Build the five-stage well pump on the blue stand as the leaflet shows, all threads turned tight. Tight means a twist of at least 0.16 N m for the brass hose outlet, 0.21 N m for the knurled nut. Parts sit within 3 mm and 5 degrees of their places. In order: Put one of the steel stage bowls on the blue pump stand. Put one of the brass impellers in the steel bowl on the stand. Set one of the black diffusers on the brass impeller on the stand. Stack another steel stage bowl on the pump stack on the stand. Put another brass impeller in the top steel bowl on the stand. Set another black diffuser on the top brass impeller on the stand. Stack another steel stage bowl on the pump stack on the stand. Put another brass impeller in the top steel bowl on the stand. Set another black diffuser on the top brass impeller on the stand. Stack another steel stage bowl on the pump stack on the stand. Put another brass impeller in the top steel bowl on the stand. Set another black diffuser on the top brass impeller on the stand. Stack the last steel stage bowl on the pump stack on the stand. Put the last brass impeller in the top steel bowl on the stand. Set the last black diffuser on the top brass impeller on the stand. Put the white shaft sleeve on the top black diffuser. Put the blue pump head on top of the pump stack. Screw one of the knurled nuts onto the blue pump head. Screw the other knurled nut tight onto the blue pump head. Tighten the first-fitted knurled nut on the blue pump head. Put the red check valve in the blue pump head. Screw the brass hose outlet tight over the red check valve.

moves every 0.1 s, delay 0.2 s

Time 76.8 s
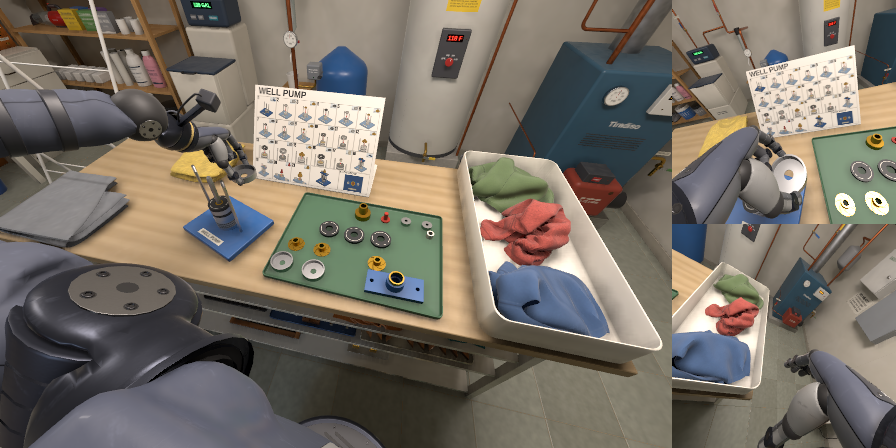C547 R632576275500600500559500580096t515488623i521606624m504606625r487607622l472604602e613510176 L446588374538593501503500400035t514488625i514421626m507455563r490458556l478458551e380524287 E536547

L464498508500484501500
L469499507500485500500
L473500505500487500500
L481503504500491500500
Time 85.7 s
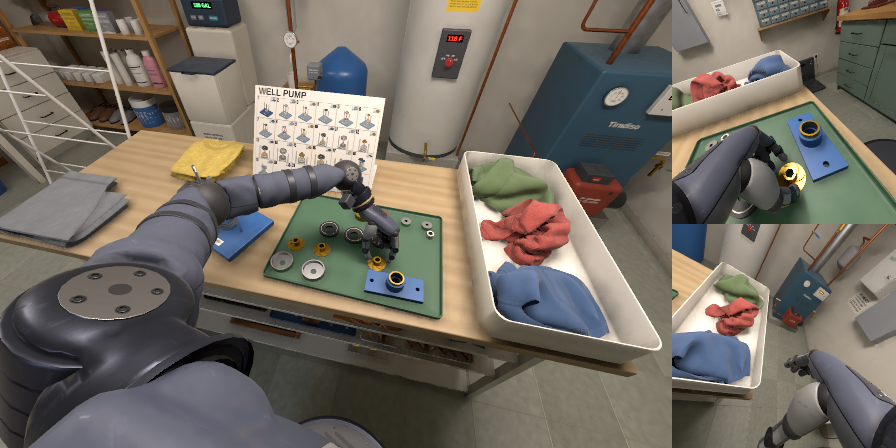C547 R632577275500600500559500580096t515488623i521606624m504606625r487607622l472604602e613510176 L526638349492593463402500520021t515479625i515429626m507456574r490459566l478461560e436583341 E536547

Lr500500501
Li500496501l500500501
Lt500497500i500505500m500500501
Lt500495500
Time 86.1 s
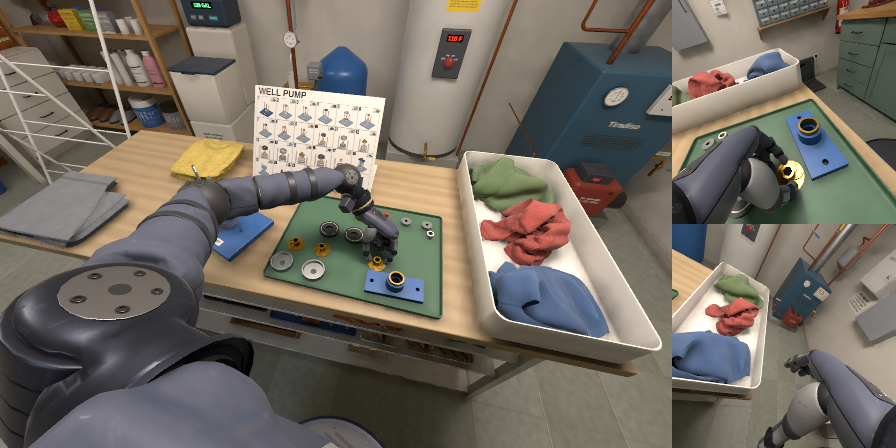C547 R632577275500600500559500580096t515488623i521606624m504606625r487607622l472604602e613510176 L526639349492593463402500520017t515476624i515431625m506456574r490460566l479461559e436584341 E536547

Lt500495500i500506500
Lt500496500i501506500
Lt500496500i501506500
Lt500496500i501506500
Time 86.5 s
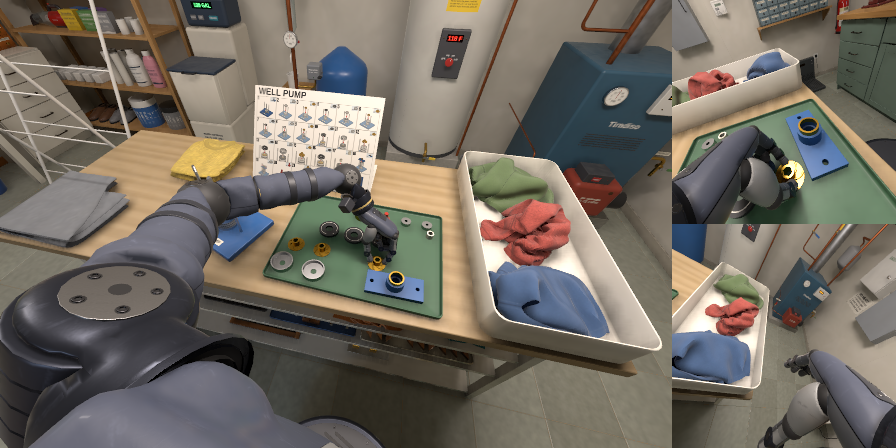C547 R632577275500600500559500580096t515488623i521606624m504606625r487607622l472604602e613510176 L526639349492593463402500520012t515473624i515435626m506456574r490460566l479461560e436584341 E536547

Lt500497499i500505498m500500499r500500499
Lt500492498i501508497m500500497r500500497l500500498
L500498500t501488496i502511495
L499488500i502510496m500500497r500500497l501500497
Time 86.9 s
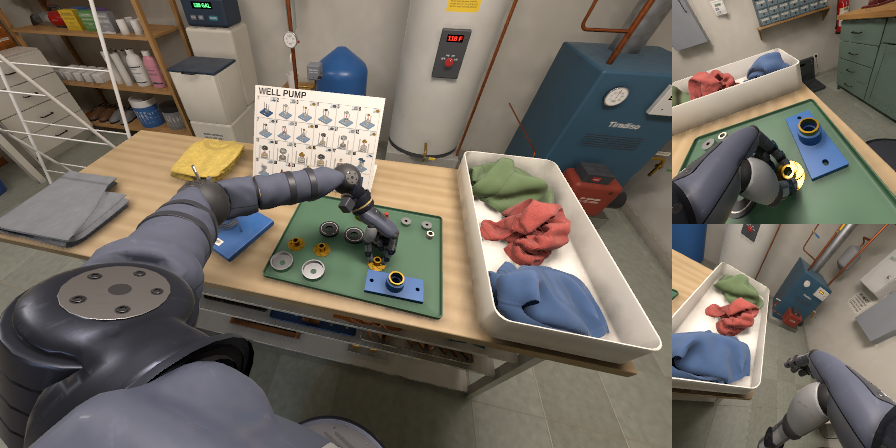C547 R632577275500600500559500580096t515488623i521606624m504606625r487607622l472604602e613510176 L526639349492593463402500520008t515471625i516439626m506456574r490460566l479461560e436584341 E536547

L498475501500499500500t501487497i501511497m500500497r500500497
L494464502500496500500t501488497m500500497r500500497l501499498
L488459504500493500500m500500497r500500497l500500498
L479464506500488500500
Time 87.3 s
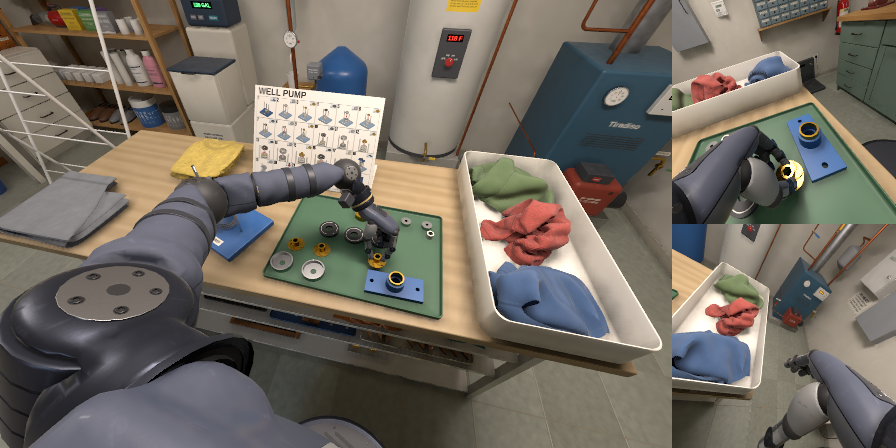C547 R632577275500600500559500580096t515488623i521606624m504606625r487607622l472604602e613510176 L525634349492593463402500520007t515470624i516440625m506456570r490460562l479461556e435582341 E536547

L471471508499484500500i502513496m500500497r500500497l500500498
L467477509499481500500
L466478510500481500500m500500497r500499498l500499498
L466479509500481500500
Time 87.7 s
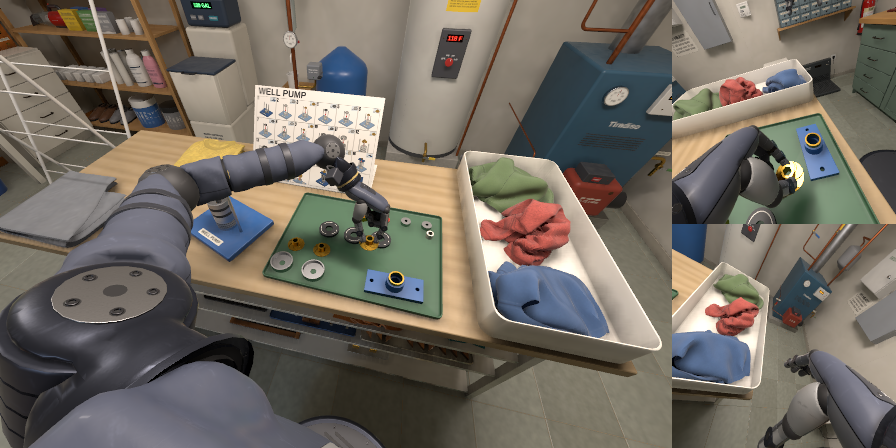C547 R632577275500600500559500580096t515488623i521606624m504606625r487607622l472604602e613510176 L519620351497593463400500506007t515469624i515440626m506456568r490460560l479461554e423574339 E536547

L467480509499481500500i502512496m500499497r499499499l500499498
L467480509499481500500
L467479509500481500500r499499499l500499499
L467480509500481500500
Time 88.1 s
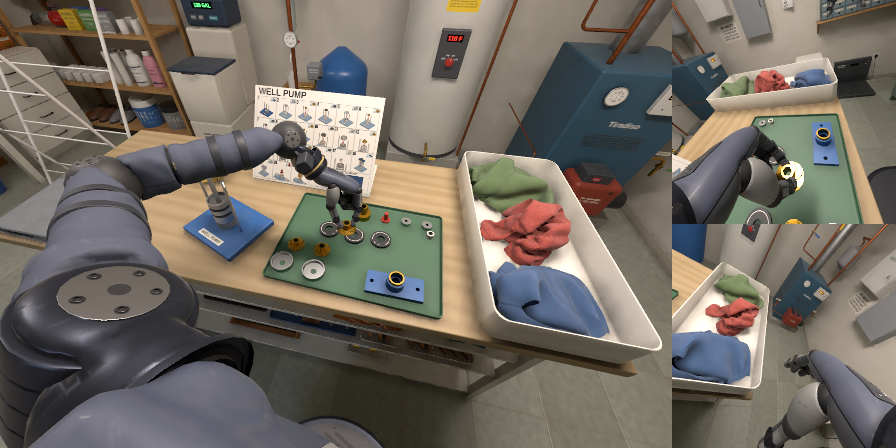C547 R632577275500600500559500580096t515488623i521606624m504606625r487607622l472604602e613510176 L504610356509593464403500474007t515469624i515440626m506455564r490459557l479459552e406564331 E536547

L467480509500481500500
L467481509500481500500r500499499
L467482509500481500500
L467483509499481501500e482478472
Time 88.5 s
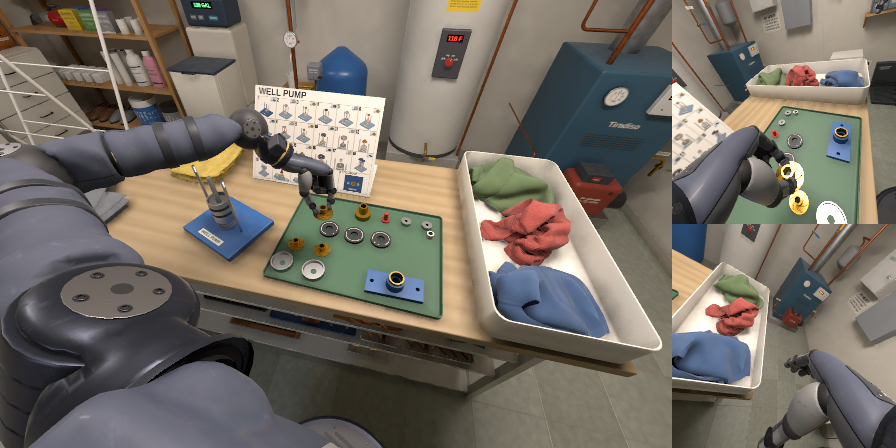C547 R632577275500600500559500580096t515488623i521606624m504606625r487607622l472604602e613510176 L491603359518593467413500451007t515469624i516440626m506455563r490458556l478458551e393553320 E536547

L468485509499481501500e484480472
L468486509500481500500e486482472
L467487509500481500500
L467489508500481500500
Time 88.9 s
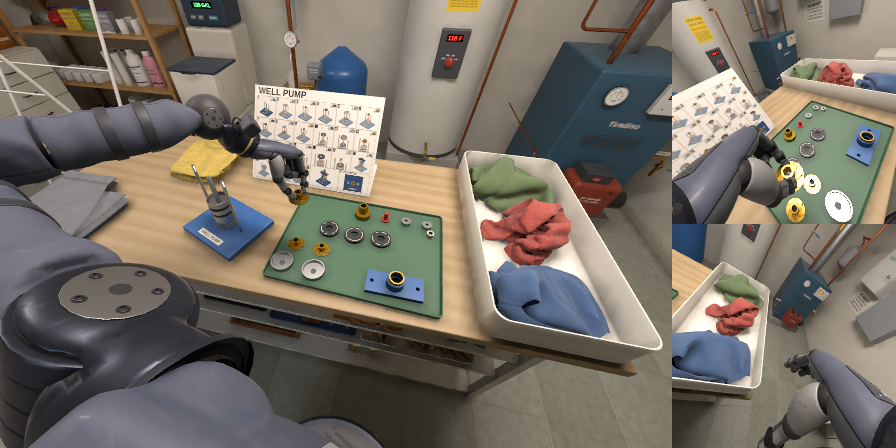C547 R632576275500600500559500580096t515488623i521606624m504606625r487607622l472604602e613510176 L476594364527593474433499426007t515469624i516440626m506455563r490457556l478458551e385542309 E536547

L467491508500481501500
L468492508500481500500
L468493508500481500500
L468495508500481501500
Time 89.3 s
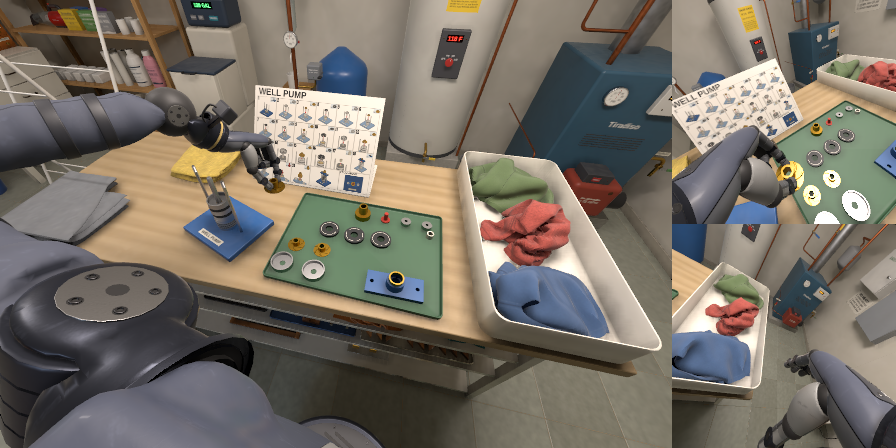C547 R632577275500600500559500580096t515488623i521606624m504606625r487607622l472604602e613510176 L462590368534593483457499410007t515469624i516440626m506455563r490457556l478458551e380535297 E536547

L468496508500481501500
L468497508500480500500
L468499509500480500500
L468499509501481500500
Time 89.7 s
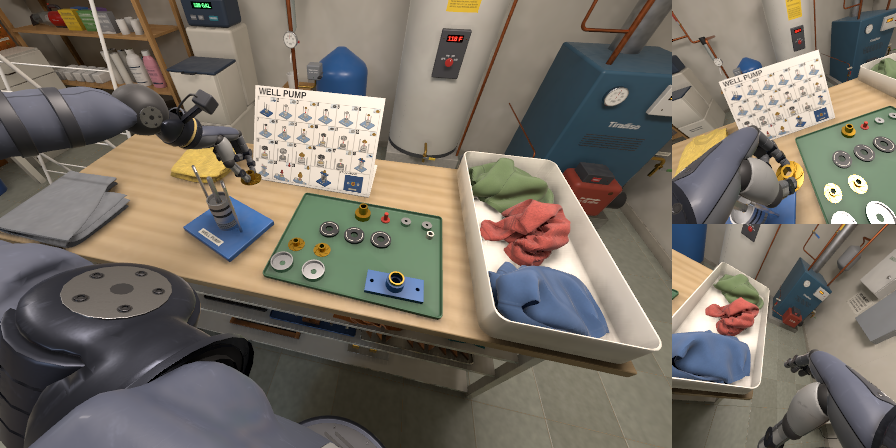C547 R632577275500600500559500580096t515488623i521606624m504606625r487607622l472604602e613510176 L448587372537593493484499401007t515469624i516440626m506455563r490457556l478458551e379527288 E536547

L468499508500481500500
L469499508500481501500
L470500508500482501500
L474499507500484500500
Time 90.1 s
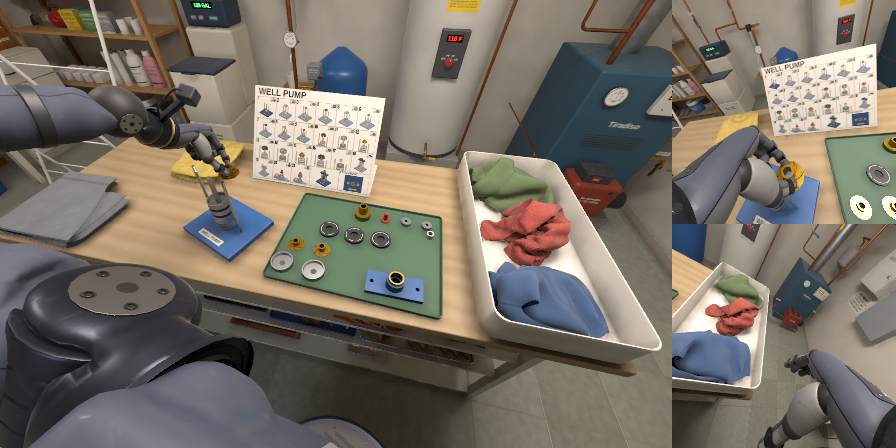C547 R632577275500600500559500580096t515488623i521606624m504606625r487607622l472604602e613510176 L435587377538592504513499401007t515469624i516440626m506455563r490457556l478458551e380521283 E536547

L478500505500486500500
L483503504500490500500
L489506503500493500500
L496505501
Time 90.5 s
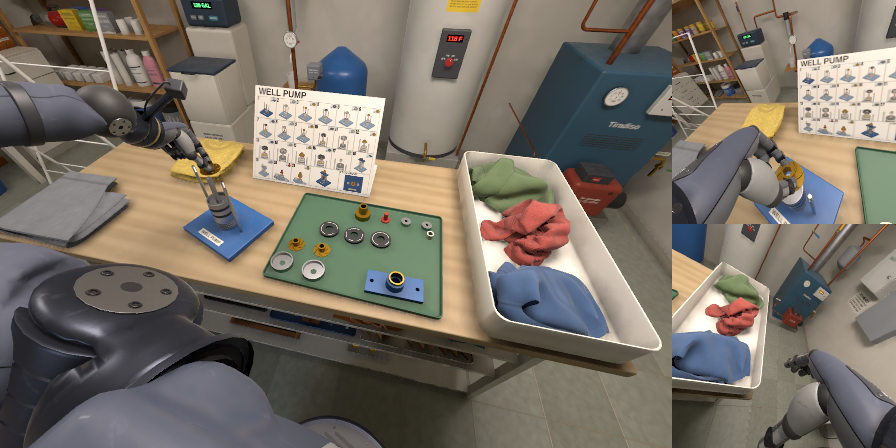C547 R632577275500600500559500580096t515488623i521606624m504606625r487607622l472604602e613510176 L423587380535593513536499407007t515469624i516440626m506455563r490457556l478458551e381518281 E536547

L499502500500499501500
hold
hold
hold
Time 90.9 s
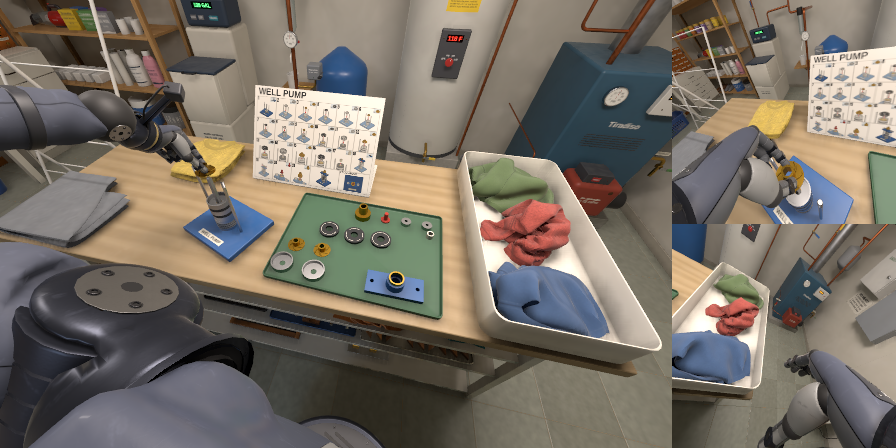C547 R632577275500600500559500580096t515488623i521606624m504606625r487607622l472604602e613510176 L420589381534593515542499409007t515469624i516440626m506455563r490457556l478458551e381518282 E536547

hold
L500505500500502500500
L500511501501504500500
L499513501501504500500
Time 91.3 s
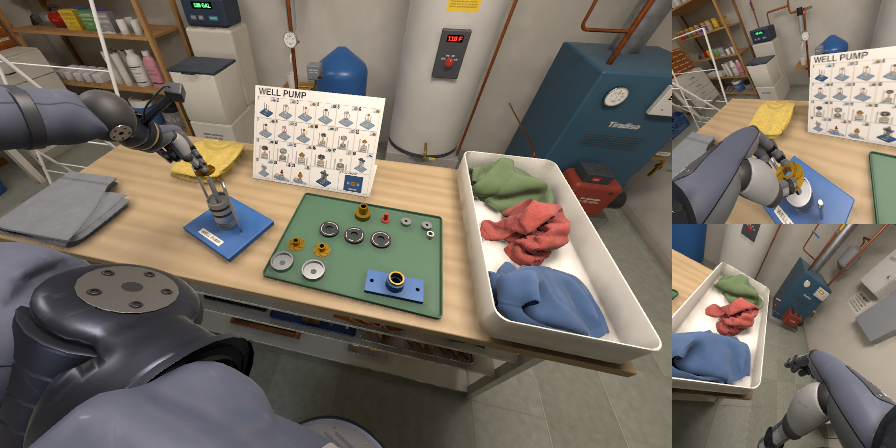C547 R632577275500600500559500580096t515488623i521606624m504606625r487607622l472604602e613510176 L420589381534593515542500409007t515469624i516440626m506455563r490457556l478458551e381518282 E536547

L499513501500503499500
L500513500
L500515500
L500520500
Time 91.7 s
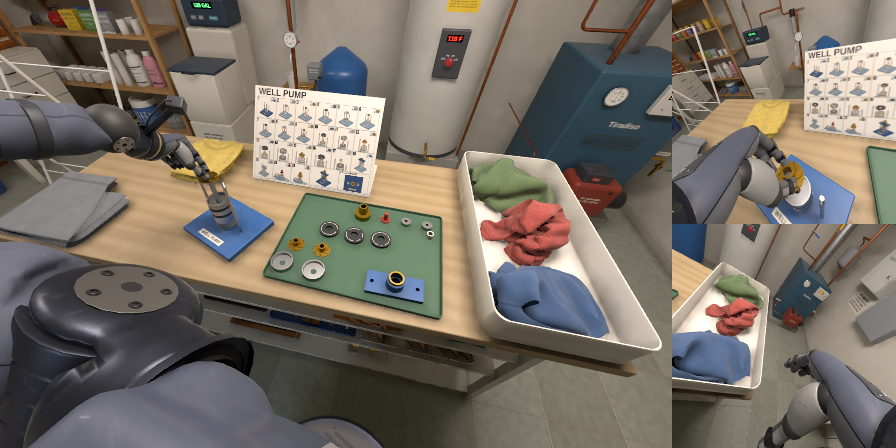C547 R632577275500600500559500580096t515488623i521606624m504606625r487607622l472604602e613510176 L420594381535592514537500407007t515469624i516440626m506455563r490457556l478458551e381520283 E536547

L500526499
L500529499
L500528499
L500522499
